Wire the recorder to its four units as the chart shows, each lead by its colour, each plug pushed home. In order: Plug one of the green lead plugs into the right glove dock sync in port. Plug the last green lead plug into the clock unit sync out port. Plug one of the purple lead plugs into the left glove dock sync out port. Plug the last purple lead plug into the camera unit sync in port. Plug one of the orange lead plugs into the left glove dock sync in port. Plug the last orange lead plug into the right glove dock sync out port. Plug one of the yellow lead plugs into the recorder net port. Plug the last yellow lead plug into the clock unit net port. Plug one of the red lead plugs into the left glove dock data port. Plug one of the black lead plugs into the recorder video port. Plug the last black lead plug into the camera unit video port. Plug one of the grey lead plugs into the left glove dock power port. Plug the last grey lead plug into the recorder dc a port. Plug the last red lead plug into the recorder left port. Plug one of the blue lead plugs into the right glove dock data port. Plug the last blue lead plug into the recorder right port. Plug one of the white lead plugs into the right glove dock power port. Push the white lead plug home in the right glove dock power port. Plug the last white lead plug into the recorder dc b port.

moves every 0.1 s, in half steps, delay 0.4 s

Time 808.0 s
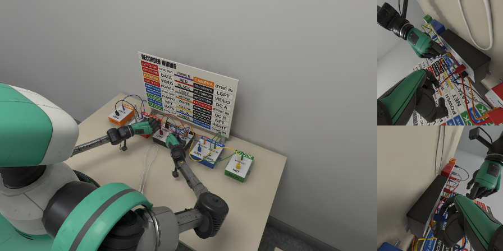C545 R483710443546537580413502549005t517533606i520560608m507545562r490543556l478541551e508656320 L447692457536507593407500536015t517474606i517432607m507456574r490460566l479461560e339674376

R506504500509500516500t502514493i502483490m500500501
R506508498507500514500t503516491i502482488
R506512496
R504516498
R504518498
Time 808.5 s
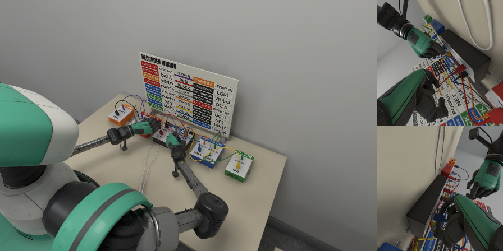C545 R483710443546537581413500549005t517533606i520560608m507545562r490543556l478541551e507657319 L448692458536507593407500536015t517474606i517432607m507456574r490460566l479461560e339674376

R504522498
R502522498
hold
hold
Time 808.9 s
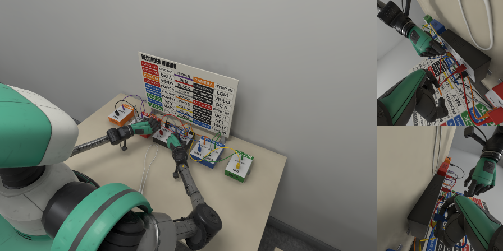C545 R483710443543537582413493549005t517533606i519560608m506545563r490543556l478541551e502664315 L447692457536507593407500536015t517474606i517432607m507456574r490460566l479461560e339674376

hold
hold
hold
R502504498t504512494i502485491 L479484513490502504500
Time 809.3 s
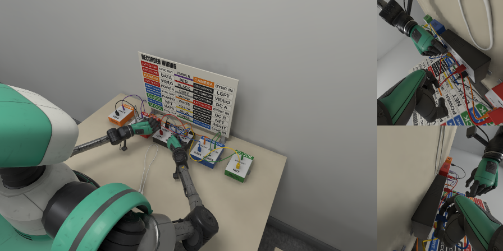C545 R483712443543537582413493549005t516533606i519560608m506545563r490543556l478541551e500667315 L447692457536507593407500536015t517474606i517432607m507456574r490460566l479461560e339674376

R500500500t501504498i500495497 L463470522480500507500
R500498500t500499500i501500500 L467472521484500507500
R498494498t500498500i501501500
R491476486500502500500t500497500i501502500
R483454471498506500500t500497500i500502500 L500500500
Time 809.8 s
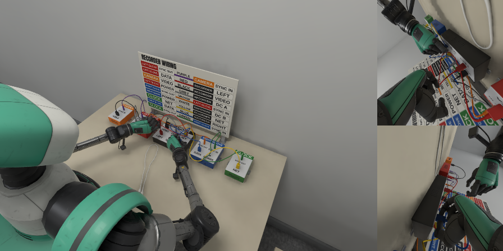C545 R483712443543537582413493549005t515533606i518560609m506545563r490543556l478541551e501666315 L445690459537511592407500537015t517474606i517432607m507456574r490460566l479461560e337672378

R480430463490518504500t500495500i500507500m500499502r500499501l500499501
R482418463482530507500t501496500i499506499m500499505r500497503l500499504
R480418459471534515500i498505499m500498507r500498506l500499503
R476426451461532522500m500499507l501499506
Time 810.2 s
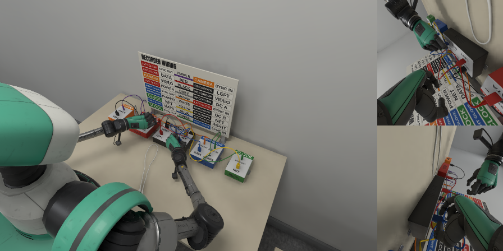C545 R481708440545537581414493551009t516530606i519562609m506545563r490543556l478541551e508660315 L442688460536517592407500537015t517474606i517432607m507456574r490460566l479461560e332666383

R472434447455526530500i499500500m500500506r500500503
R472444447454522536500r500500502l501499504
R472450449456518540500r500500502l500500502
R472454451458516540500m500500501r500500502
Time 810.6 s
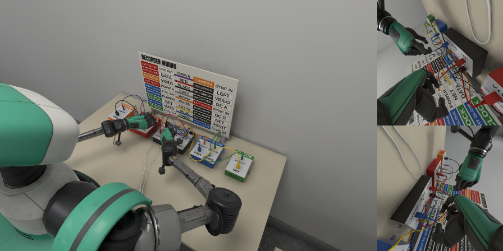C545 R478694433555551566425495566015t516526606i518568608m506543569r490540560l478540554e516646319 L442688461536517592407500537015t517474606i517432607m507456574r490460566l479461560e332666383

R480466463469512531500r500500502l500500501e510464502
R489482483483506517500r500500502
hold
hold
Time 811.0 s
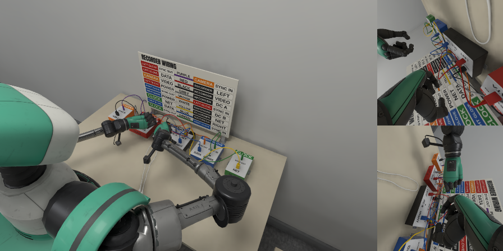C545 R472684421545580539437498578015t517526606i517568608m506544573r490540563l479539559e520634321 L442688461536517592407500537015t517474606i517432607m507456574r490460566l479461560e332666383

R506498496 L502500496496496500500
R545498476 L505504480484480503500t501494500i501506500
R588500452 L504508462470462507500t501489500i502511500e577586395
R613500437 L500508450462450508500t500498499i500502499m500500499r500500499e610592371
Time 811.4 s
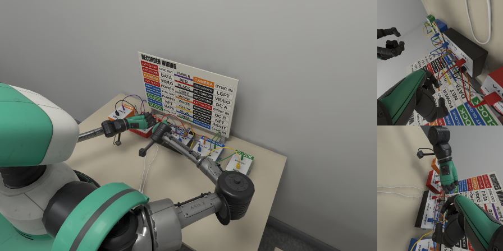C545 R470681417537588528440500580015t517526606i517568608m506543574r490540565l479539560e522629321 L442688461536517592407500537015t517474606i517432607m507456574r490460566l479461560e332666383

R617498435 L498506450458446506500t500502500i500501500m499500500r500499500e621568381
R617500437 L496504452458444502500t500499500i500504500e608540419
R613500441 L496502454458442498500t500495501i500504501e582518458
R600500446 L496500454458444494500t500496500i500505500e561506489
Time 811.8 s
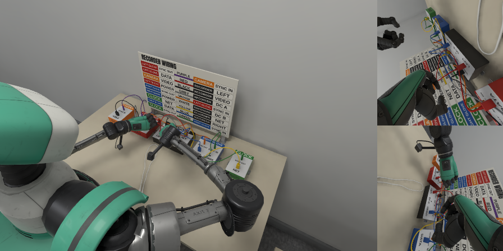C545 R484681409537588528440500580015t517526606i517568608m506543574r490540566l479539560e528626307 L442690455516534593401501516004t518467606i519440607m507456574r490460566l479461560e344679366

R586498456 L498496454460444488500t500497500i500502500e548498508
R553500472 L500496454461444484500t500498500e539496520
R521500489 L500498454463444482500e533494527
L500500454463446480500t500500499i500503499r500500499e525492529
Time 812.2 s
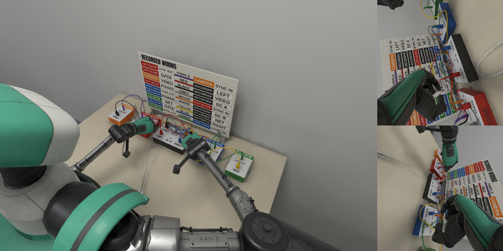C545 R506681396537588529440500580015t517526606i517568608m506543574r490540566l479539560e531621286 L440692445483560578402500478001t517465607i518441608m506456574r490459566l479461560e361685356

L498502454465446476500t501496497i502507497m501500497r500500497l500499498e517492529
L498502454469446473500t500501500i500501500m501500500r500501500l500499500e509492526
L498504452473446471500t500497499i500503499m500500499r500500499l500500499e501494522
L498508452475446467500t500501502i499496502m500500502r500500501l500500501e491496518
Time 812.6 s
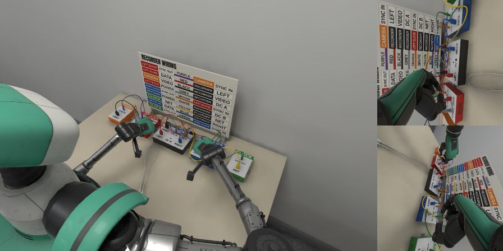C545 R513681392537588528440500580015t517526606i517568608m506543574r490540566l479539560e531620281 L439692436468578553415501447000t517464607i518442608m506456574r490459566l479461560e366684359

R500500500 L498512454477448465500r500500501e483498511
L498520456482448463500t500501501e476500505
L498532456484448463500i500499500e468502495
L498558456488450463500e459506474
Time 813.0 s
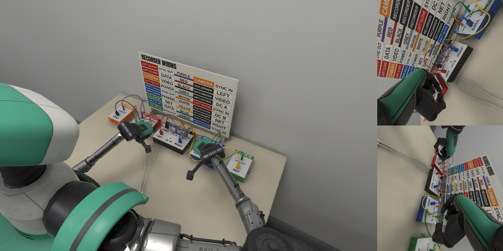C545 R513681392537588528440500580015t517526606i517568608m506543574r490540566l479539560e531619281 L439694424473594519444501417000t518462605i519446607m506457573r490460565l478461559e367682364

L498584458491454466500e454508460
L499600470497466474500e460508458
L499596480499478482500e472506463
L498560492
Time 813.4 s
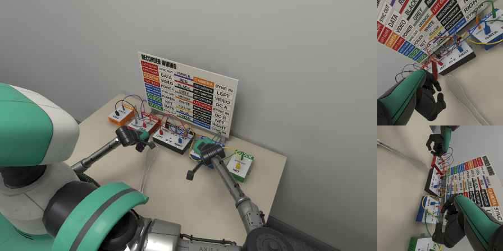C545 R513681392537588528440500580015t517526606i517568608m506543574r490540566l479539560e531620281 L439701414495600501477500403000t518463606i519443608m506456574r490460566l478461559e361683363

L500522498
hold
hold
L498522498
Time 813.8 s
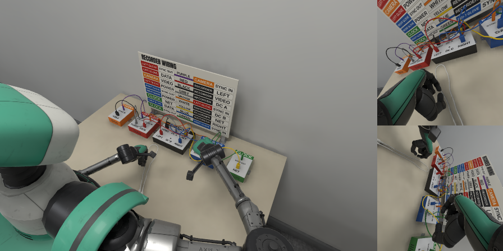C545 R513681392537588528440500580015t517526606i517568608m506543574r490540566l479539560e531620281 L439719409509600499495500400000t518463606i519443608m506456574r490460566l478461559e354684356

L498544498500498500500
L498548496
L504534496
L520518495
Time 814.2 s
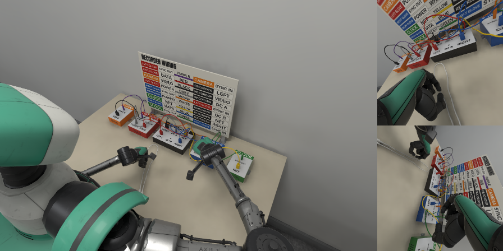C545 R513681392537588528440500580015t517526606i517568608m506543574r490540566l479539560e531620281 L440720409509600500495500400000t518463606i519443608m506456574r490460566l478461559e354684356

L540506492e529500519
L552498490e535496534
L552498490e536494540
L552498490e539492534
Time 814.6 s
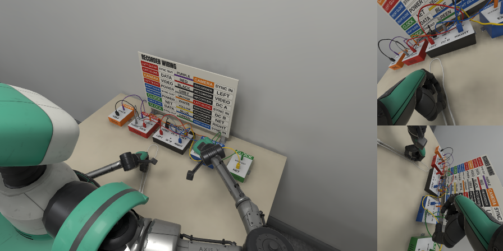C545 R513681392537588528440500580015t517526606i517568608m506543574r490540566l479539560e531620281 L441729408508600500496500400000t518463606i519443608m506456574r490460566l478461559e355685354

L552498490e543494522
L552498490
L552500490
L552500490
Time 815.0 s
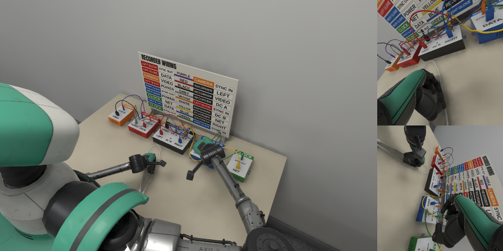C545 R513681392537588528440500580015t517526606i517568608m506543574r490540566l479539560e531620281 L451729406508600500496500400000t518463606i519443608m506456574r490460566l478461559e363684361

L552498490
L552498490
L552500490e545486514
L552500490e543482526
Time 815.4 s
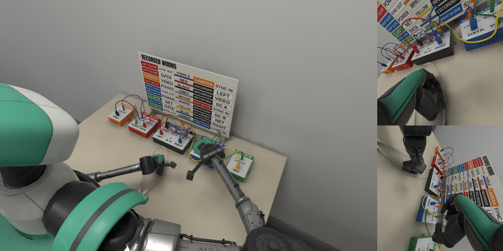C545 R513681392537588528440500580015t517526606i517568608m506543574r490540566l479539560e531619281 L462729404508600500496500400000t518462606i519443608m506456574r490460566l478461559e373683362

L546498492e539480530
L524488495e519484527
L500476500e495494522
L490456502e487498513
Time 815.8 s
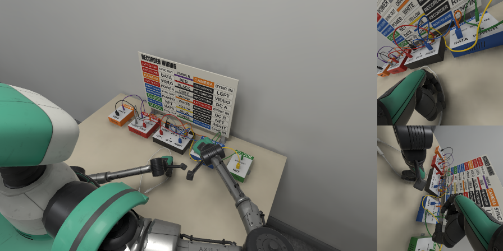C545 R513681392537588528440500580015t517526606i517568608m506543574r490540566l479539560e531620281 L473729402508600500496500400000t517462606i519443608m506456574r490460566l478461559e383680364

L494438500e496498510
L498422500
L500424500
L500448500
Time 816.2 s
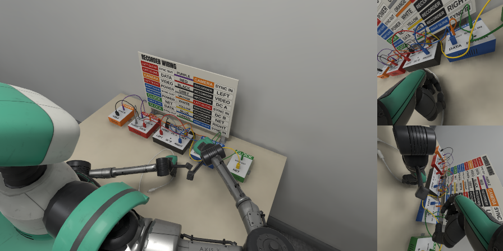C545 R513681392537588528440500580015t517526606i517568608m506543574r490540566l479539560e531620281 L475724401509600500496500400000t518463606i519443608m506456574r490460566l478461559e384678368

hold
hold
L500500500
L496494502
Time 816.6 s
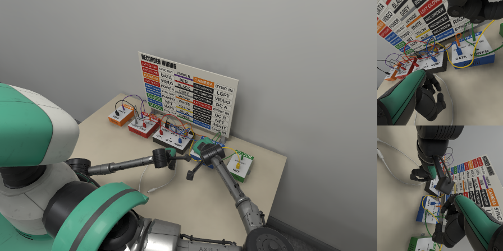C545 R513681392537588528440500580015t517526606i517568608m506543574r490540566l479539560e531620281 L475710401509600500496500400000t518463606i519443608m506456574r490460566l478461559e385677370

Rt500503499i500497499l500500499 L475468513
R494502498500502502500t501501500i500499500l501500500 L451444528
R458518490492506510500t500502499i500498499 L426448541
R421536483483510521500t501500500i500501500l500500501 L412470548e425504527
R397546478481512527500 L404490552e413504524
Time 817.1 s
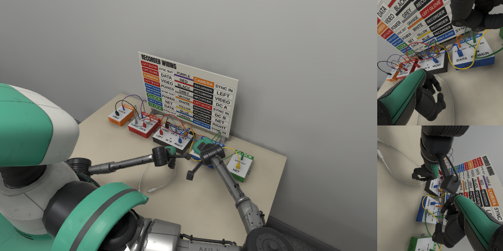C545 R513681392537588528440500580015t517526606i517568608m506543574r490540566l479539560e531620281 L474709401509600500496500400000t518463606i519443608m506456574r490460566l478461559e384677370

R395548475481514529500t500499501i500500501 L404498554
R395550475481514529500 L414504546
R397548476481512529500 L430504539
R399550474483512531500 L459502522
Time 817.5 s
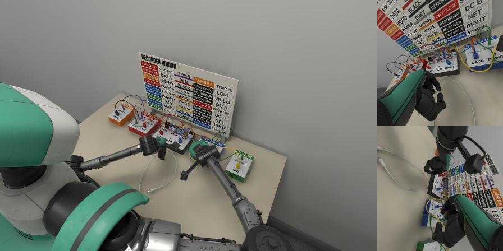C545 R505685390532592522443500582012t517528606i517566607m506543574r490540566l479539560e531621284 L462700409509600500496500400000t518463606i519443608m506456574r490460566l478461559e375678374

R401552476483514531500
R403560476485512529500e485542533
R409566478487512527500
R427570481489510524500
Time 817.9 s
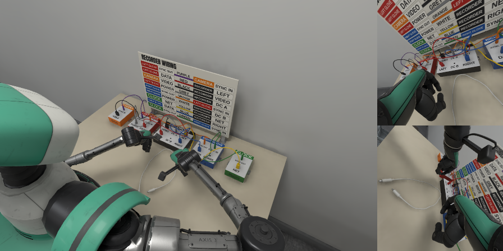C545 R480697385511599506452500588013t517527606i517566608m506543574r490540566l479539560e529629292 L443701419509600500496500400000t518463606i519443608m506456574r490460566l478461559e357678377

R446568488493506518500
R472544493498504510500
L500500500
R500502500500500500500
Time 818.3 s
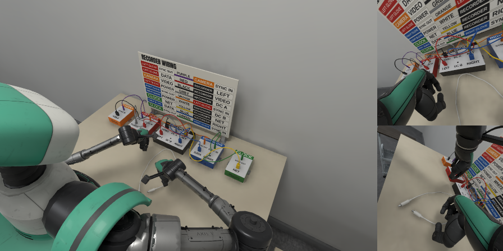C545 R460710380490599495460500592013t517527606i517566608m506543574r490540566l479539560e526639298 L442701420509600500496500400000t518463606i519443608m506456574r490460566l478461559e357677377

hold
hold
R496522500
R492542498
